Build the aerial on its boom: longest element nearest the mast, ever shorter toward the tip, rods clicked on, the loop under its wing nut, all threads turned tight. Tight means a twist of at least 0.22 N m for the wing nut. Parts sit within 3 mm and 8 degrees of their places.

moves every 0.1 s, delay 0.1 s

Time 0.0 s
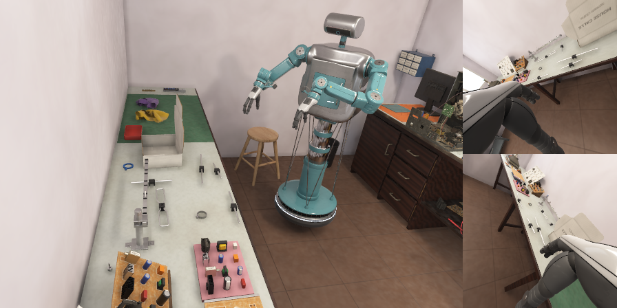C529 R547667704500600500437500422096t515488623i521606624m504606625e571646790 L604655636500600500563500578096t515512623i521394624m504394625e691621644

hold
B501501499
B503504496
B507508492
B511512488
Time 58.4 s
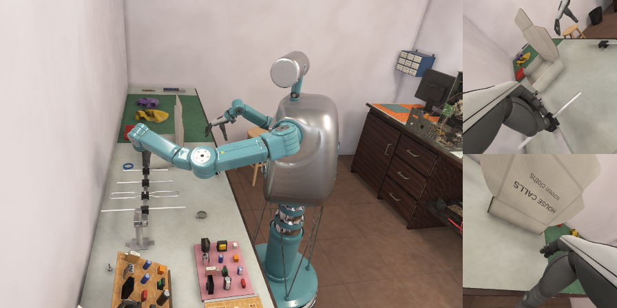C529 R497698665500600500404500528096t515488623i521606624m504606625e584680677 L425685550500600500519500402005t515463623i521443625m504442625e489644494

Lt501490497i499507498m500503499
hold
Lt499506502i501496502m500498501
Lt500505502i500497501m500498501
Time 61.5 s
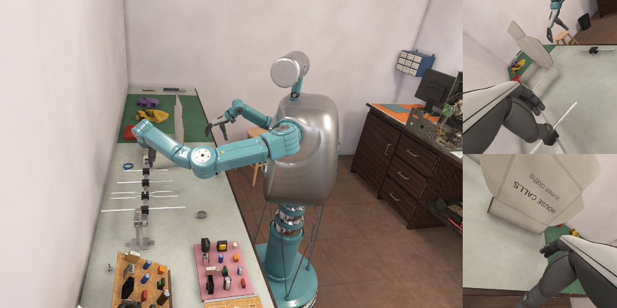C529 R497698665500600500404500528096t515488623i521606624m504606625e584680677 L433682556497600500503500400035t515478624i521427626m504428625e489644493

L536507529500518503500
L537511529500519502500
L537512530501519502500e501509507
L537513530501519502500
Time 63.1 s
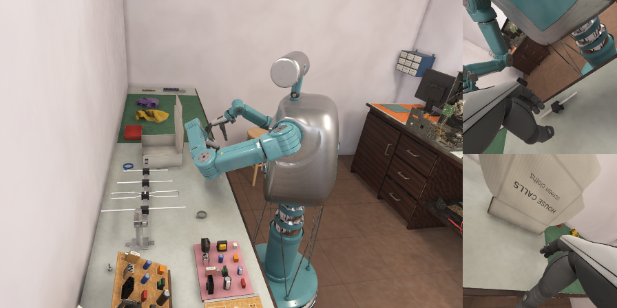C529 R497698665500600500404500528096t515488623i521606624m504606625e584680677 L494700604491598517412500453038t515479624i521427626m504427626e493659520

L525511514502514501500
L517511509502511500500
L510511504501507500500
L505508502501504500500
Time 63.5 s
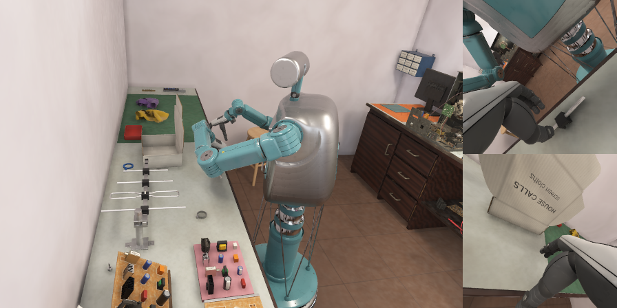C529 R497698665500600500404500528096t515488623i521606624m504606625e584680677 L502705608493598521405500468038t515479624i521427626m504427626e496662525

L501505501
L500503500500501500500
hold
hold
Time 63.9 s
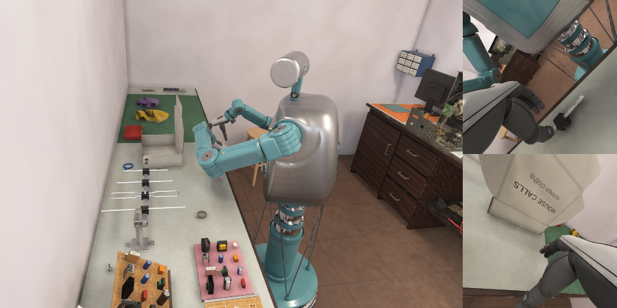C529 R497698665500600500404500528096t515488623i521606624m504606625e584680677 L503706608493597521405500470038t515479624i521427626m504427626e496662526

hold
L499509497500498500500
L498519495500497500500
L498521495
L499517496500499500500
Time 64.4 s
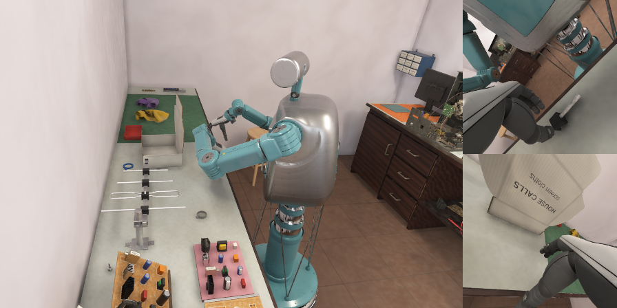C529 R497698665500600500404500527096t515488623i521606624m504606625e584680677 L502711607493597521405500467038t515479624i521427626m504427626e497665524

L500513498
L500511499
L500508500
L500505500
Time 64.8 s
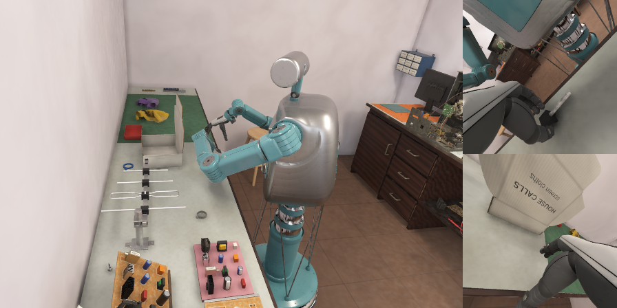C529 R497698665500600500404500528096t515488623i521606624m504606625e584680677 L502717606493597521406500467038t515479624i521427626m504427626e499667524

L500502500
L500501500
hold
hold
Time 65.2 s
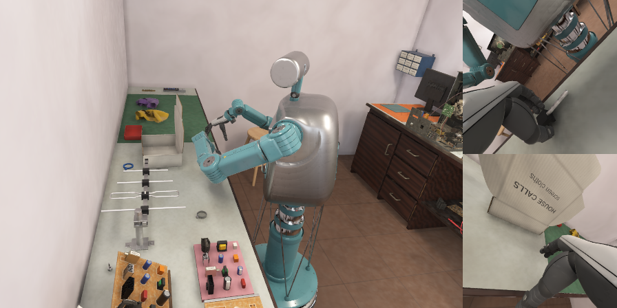C529 R497698665500600500404500528096t515488623i521606624m504606625e584680677 L502718606493597521406500467038t515479624i521427626m504427626e499667524

Lt500497500i500504500m500503500
Lt500495500i500506500m500506500
Lt500495500i500506500
Lt500496501i500506500m500506500
Lt500497501i500506500m500506500
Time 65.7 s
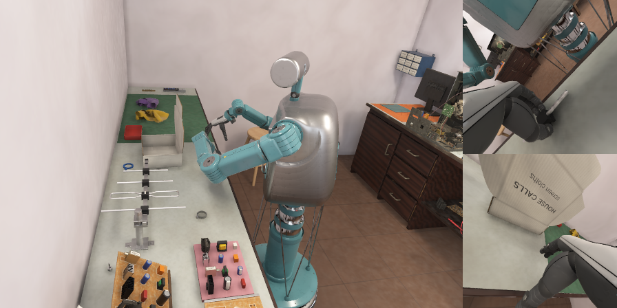C529 R497698665500600500404500528096t515488623i521606624m504606625e584680677 L502718606493597521406500467026t516474624i521434626m504433626e499667524

Lt500496500i500506500m500506500
Lt500494500i500506500m500506500
Lt500494499i500503499m500502499
Lt500486496i500507497m500503498
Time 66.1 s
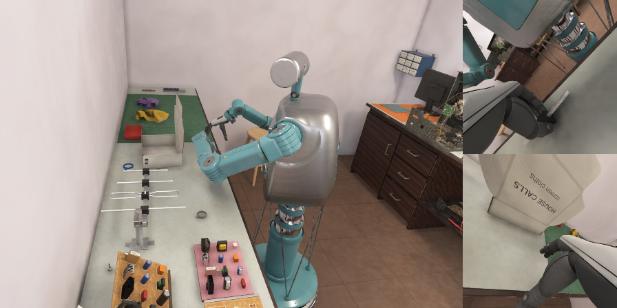C529 R497698665500600500404500527096t515488623i521606624m504606625e584680677 L502717606493597521406500467021t516473625i521438626m504438626e499667524

Lt501479493i500511495m500505497
L499499500500499500500t502479493i499513495m500507497
L497491498500497500500
L492482495500495500500
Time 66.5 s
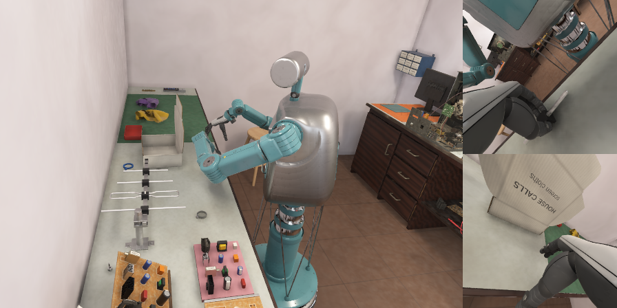C529 R497698665500600500404500528096t515488623i521606624m504606625e584680677 L501716606492597521406500465019t515471624i521438625m504437626e498667523

L481480490500490500500
L471482486500485500500
L464484484500483500500
L461486485500482500500
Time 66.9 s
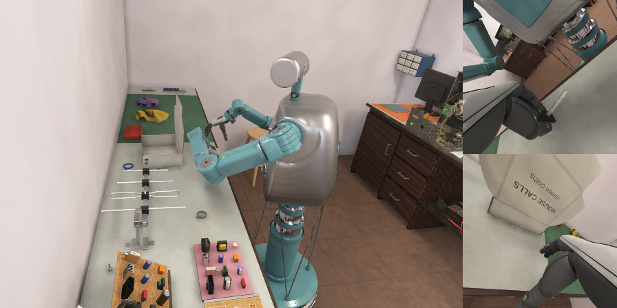C529 R497698665500600500404500527096t515488623i521606624m504606625e584680677 L490708601488597519415500448019t515471624i520438625m504437626e495664515

L461487485500481500500e493489482
L461486486500481501500
L460484486500481501500
L460483487500481500500
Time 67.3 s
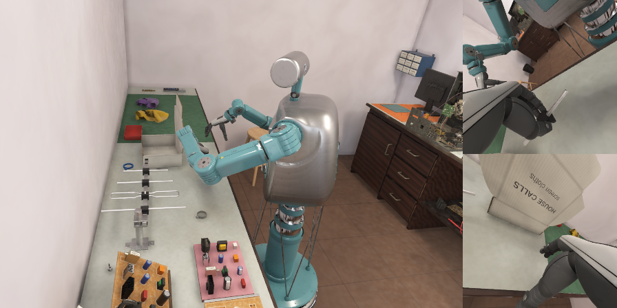C529 R497698665500600500404500527096t515488623i521606624m504606625e584680677 L473702594483597515432500426019t515471624i520438625m504437626e493659508

L461482487500481500500
L461482487500481500500
L461481487500481501500
L461481486500481500500
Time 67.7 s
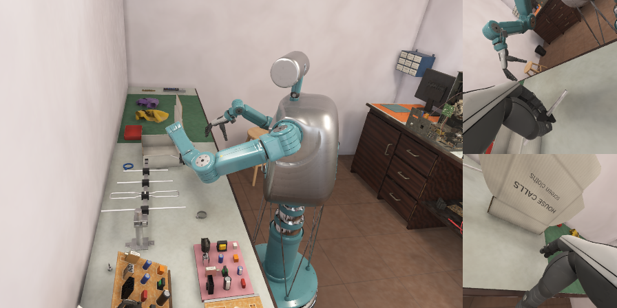C529 R497698665500600500404500528096t515488623i521606624m504606625e584680677 L456694589480597510455500411019t516471624i520438625m504437626e491654505

L462480486500481500500
L462480486499481500500
L463481486499482501500
L463482485500482501500
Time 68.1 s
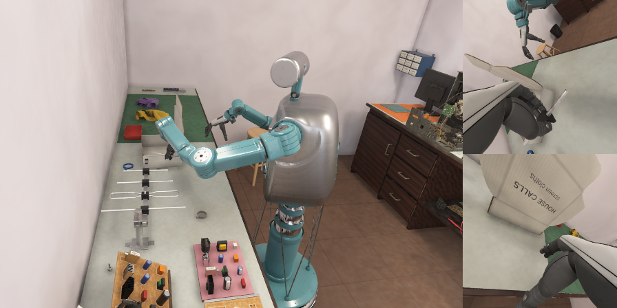C529 R497698665500600500404500528096t515488623i521606624m504606625e584680677 L440686583478598503481499402019t516471624i520438625m504437626e489649505

L464484484501481501500
L465486483500481500500
L470492484500483500500e496487500
L476497486500486501500
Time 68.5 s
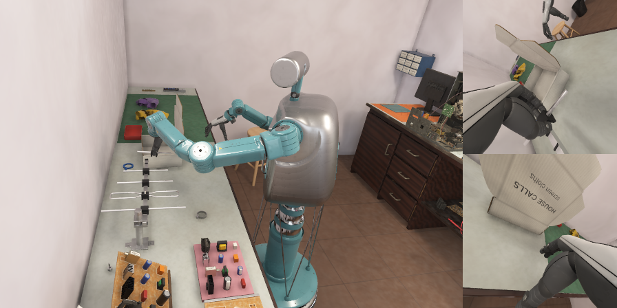C529 R497698665500600500404500528096t515488623i521606624m504606625e584680677 L426681576478598498508500400019t516471624i520438625m504437626e487643505

L483503489500489501500
L490506493500492500500
L496507497500496500500
L498506499
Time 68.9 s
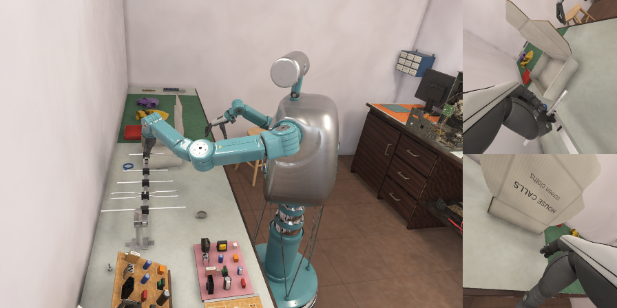C529 R497698665500600500404500528096t515488623i521606624m504606625e584680677 L421682572478598495520500402019t516471624i520438625m504437626e487643505

L499503500500499501500
L500501501
L501500500500500500500
hold
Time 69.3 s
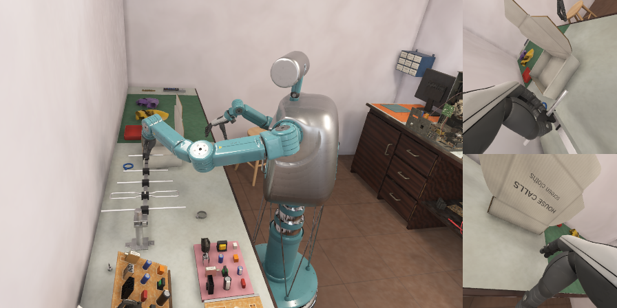C529 R497698665500600500404500527096t515488623i521606624m504606625e584680677 L420683572478597495521500402019t516471624i520438625m504437626e487644505

hold
L500504501t501481494m500508497
L500508501
L501510501
L501509501500501500500
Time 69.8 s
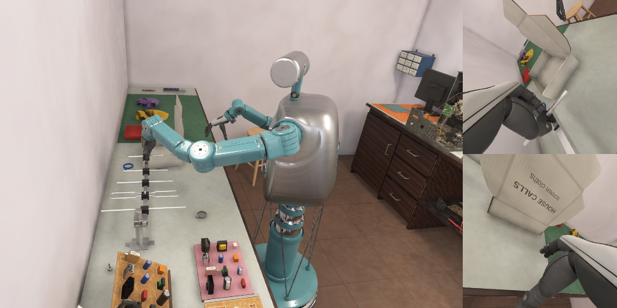C529 R497698665500600500404500528096t515488623i521606624m504606625e584680677 L420685572478597495521500402019t515471625i520438625m504437625e487645505

L500508501
L500506500
L500504500
hold
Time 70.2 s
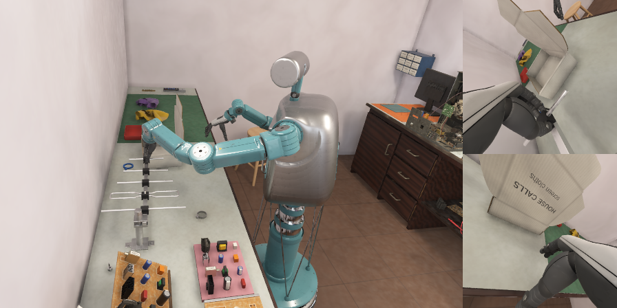C529 R497698665500600500404500528096t515488623i521606624m504606625e584680677 L421688573478597496520500402019t515471625i520438625m504437625e488646505

hold
hold
Lt500485496i500510497m501506498
Lt500495499i500503499m500502499
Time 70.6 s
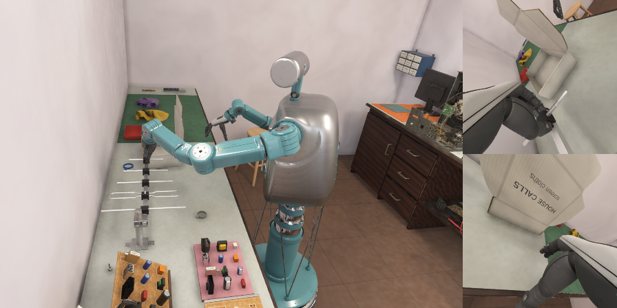C529 R497698665500600500404500527096t515488623i521606624m504606625e584680677 L421689573478597496520500402019t515471625i520438625m504437626e488646505

Lt500501500i500499500m500499500
Lt500501500i500499500
Lt500501500i500498500m500498500
Lt500502500i500498500m500498500
Lt500504500i500495500m500494500
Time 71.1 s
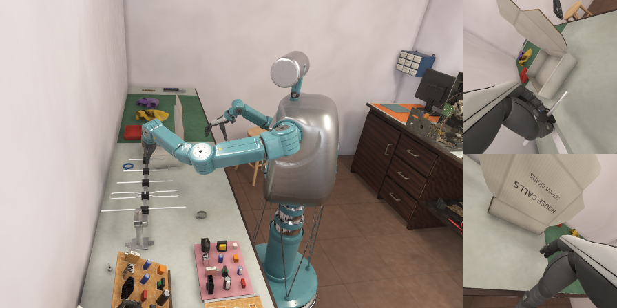C529 R497698665500600500404500528096t515488623i521606624m504606625e584680677 L421689573478597496520500402024t515474625i521435625m504435626e488646505

Lt500503500i500496500m500496500
Lt500501500
hold
L500499500500500499500
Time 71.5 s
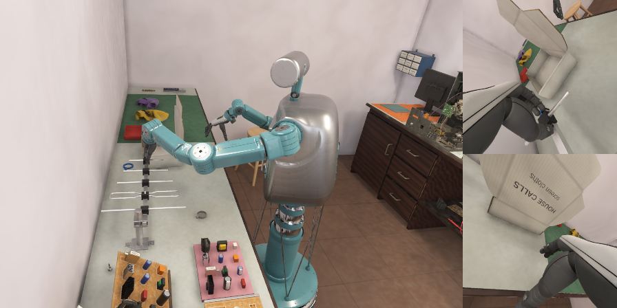C529 R497698665500600500404500527096t515488623i521606624m504606625e584680677 L421689573478597496520500402031t515476625i521431625m504431626e488646505

L499493499500500497500
L499488499501500495500
L498490499502500493500
L498495499502500492500
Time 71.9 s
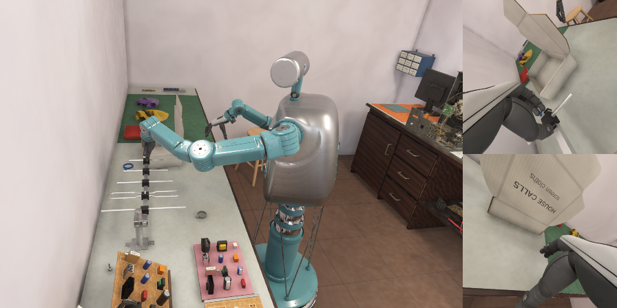C529 R497698665500600500404500528096t515488623i521606624m504606625e584680677 L420685572485599497520500402030t515476625i521431625m504431626e487643508

hold
L500499500500500498500
hold
hold
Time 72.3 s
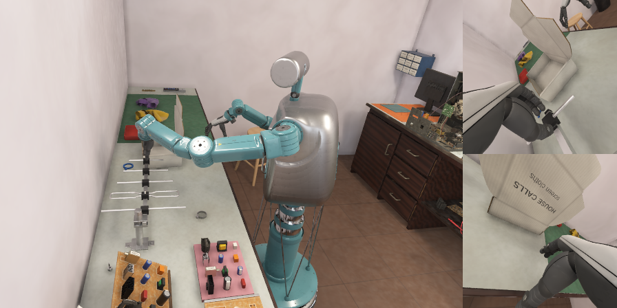C529 R497698665500600500404500527096t515488623i521606624m504606625e584680677 L420685572489599498520500402030t515476625i521431625m504431626e486642510

hold
Lt500492500i500506500m500507500
Lt500487500i500511500m500512500
Lt500495499i500502499m500502499
Lt501491497i500505498m500503498
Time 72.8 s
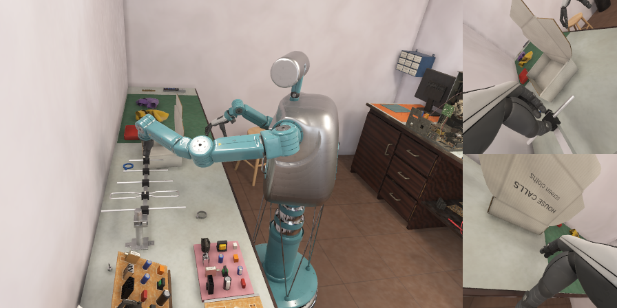C529 R497698665500600500404500527096t515488623i521606624m504606625e584680677 L420685572489599498520500402013t515467625i521438625m504439626e486642510

Lt500496500i500505500m500504500
Lt500496499i500503500m500503500
Lt500494498i500504499m500503499
Lt500500501i500502500m500502500
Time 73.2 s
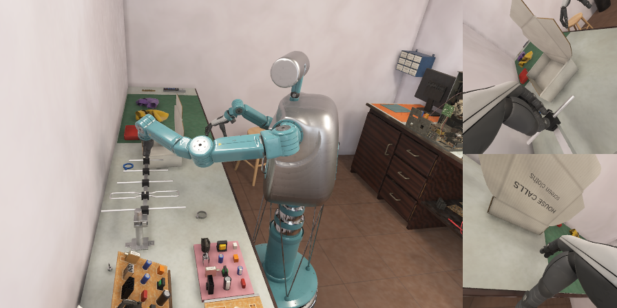C529 R497698665500600500404500528096t515488623i521606624m504606625e584680677 L420685572489599498520500402004t515461623i521442624m504442625e486642510

Lt500499500i500501500m500501500
Lt500504502i500498501m500500501
Lt500499500i501500500m500501500
Lt500495498i500503499m500502499
L500502500t500501500i500501500m501500500
L500506500
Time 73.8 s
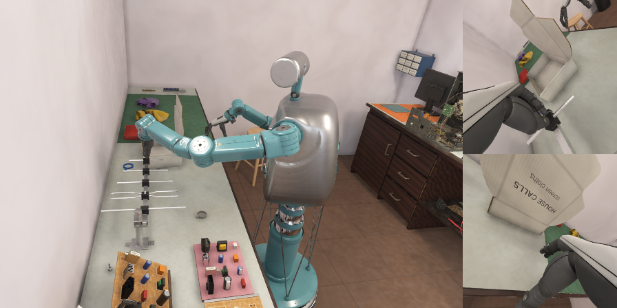C529 R497698665500600500404500527096t515488623i521606624m504606625e584680677 L420685572489599498520500402000t515459623i521444624m504444625e486642510

L500509500i500499501m500499501
L500509500
L500510500
L500514499i500498501
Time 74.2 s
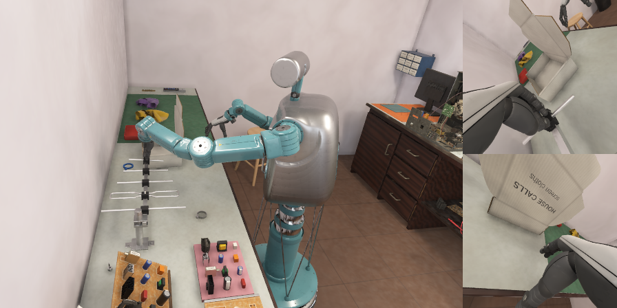C529 R497698665500600500404500528096t515488623i521606624m504606625e584680677 L420687572489599498520501402005t515464624i521445625m504443625e487643511

L500517499
L500521498
L500522497t500498500i501495502
L500522497t500496499i501493502
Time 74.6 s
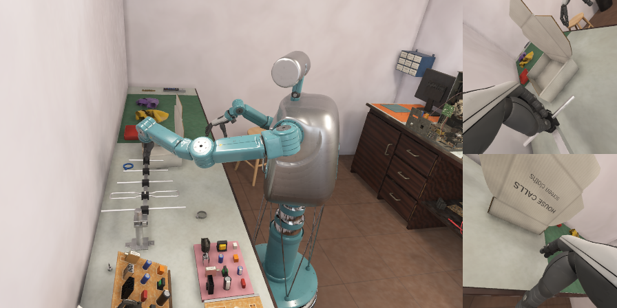C529 R497698665500600500404500527096t515488623i521606624m504606625e584680677 L420687573488599500520502402006t515466625i520448624m504444625e487643511

Li501492503
Lt501494499i501491503
Li501490504
R499499501 L501520496t501497499i502485504m500496500
R505492506500498500500 L501512496t501503499i502478503m500489500
R512483513500495500500 L501502496t500511499i502469502m500485500
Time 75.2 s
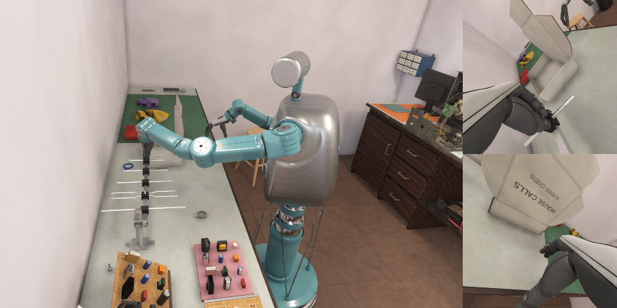C529 R498698665500600500404500527096t515488623i521606624m504606625e585679678 L420687573488599500520502402007t515465625i521446624m504441625e487643511

R521474520500491501500 L503490495t500516499i501466501m500488500
R528469524500489501500 L507479492t500512500i500470500
R531465526500486501500 L513469481500500500500t500505500i499501500
R530463526500484500500 L519468472i499512500e503493460
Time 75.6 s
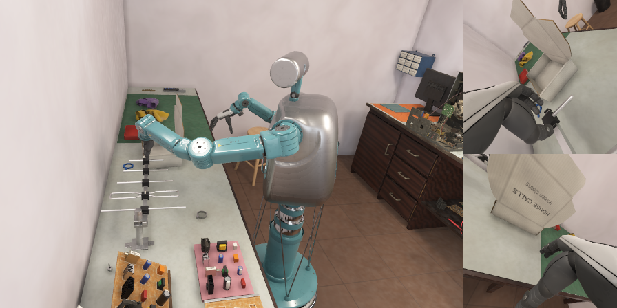C529 R507686674498600500401498514096t515488623i521606624m504606625e597669687 L422681570489599498520500402045t515480624i522411625m504427625e487642504

R525462526500483499500 L523469467500501498500i499514500
R521462525500484498500 L526469466i500507500
R515468521500487498500 L528469466501501498500
R510476516500491498500 L529469466
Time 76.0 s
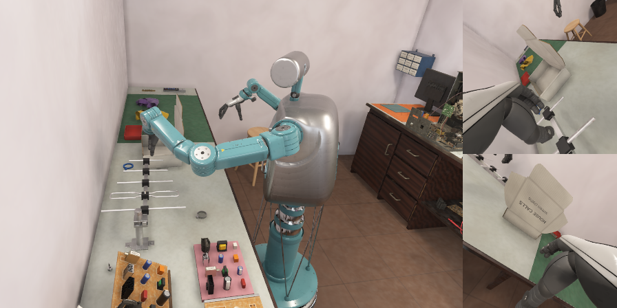C529 R518670685499600500400499490096t515488623i521606624m504606625e603659693 L432667556490600498519500402038t515480624i521426625m504427625e490639486

R505487509500495499500 L529469466500500498500
L529468467500500497500
L529467468
R500501500 L529466469501500497500
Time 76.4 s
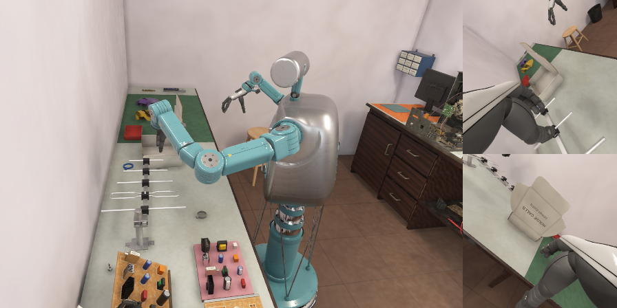C529 R519665688500600500401500483096t515488623i521606624m504606625e602656694 L444654542492600499519500402038t515480624i521426625m504427625e496635471

L529466470e515485475
L528465471500500497500e516482476
L528464471e515484480
L528463472500500497500e514485483
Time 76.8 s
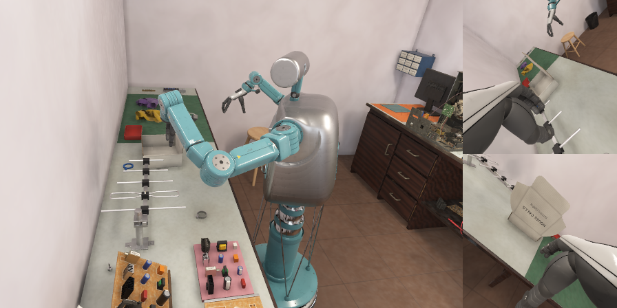C529 R520665688500600500401500484096t515488623i521606624m504606625e602656694 L457640529495600499520500402038t515480624i521426625m504427625e503629461

L527464474501500497500
L524465476501500497500
L519472479500499497500
L513479484
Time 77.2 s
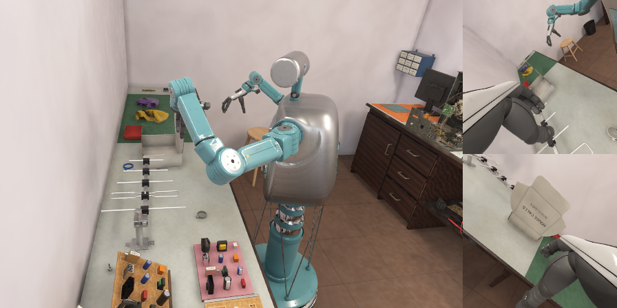C529 R520666688500600500401500484096t515488623i521606624m504606625e602656694 L468625518498600500520500402038t515480624i521427625m504427625e508623456

L507489491500499498500
L502496497
hold
hold
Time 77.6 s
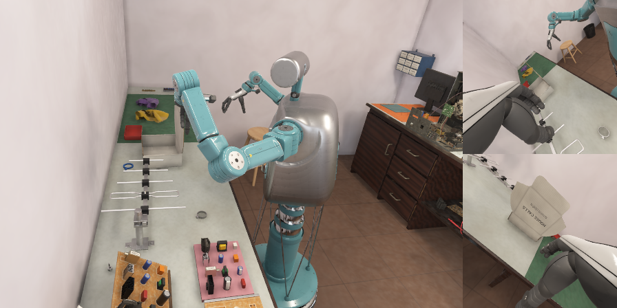C529 R520666688500600500401500484096t515488623i521606624m504606625e602656694 L470620515501600500521500402038t515480624i521426625m504427625e508622456

hold
B499502504
B496506514
B491512528
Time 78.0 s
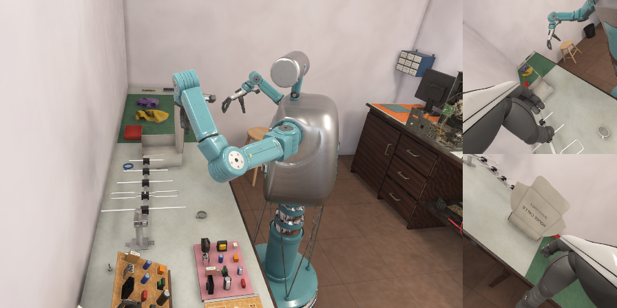C529 R518666687500600500401500483096t515488623i521606624m504606625e600656693 L471620513501600500522500402038t515480624i521426625m504427625e510622453

B487518542
B483523553
B480527562
B478529568
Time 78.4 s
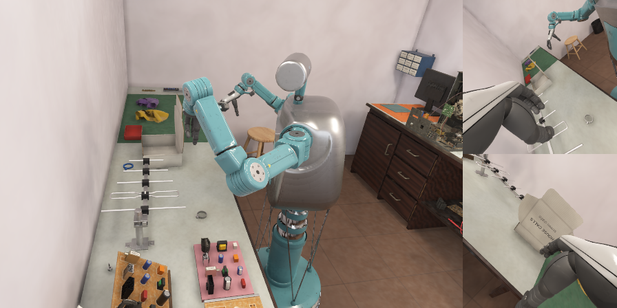C529 R506666664500600500405500469096t515488623i521606624m504606625e584656681 L483621486501600500535500406038t515480624i521426625m504427625e533622430

L501500499 B478530571
B478529569
B479527565
B481525558
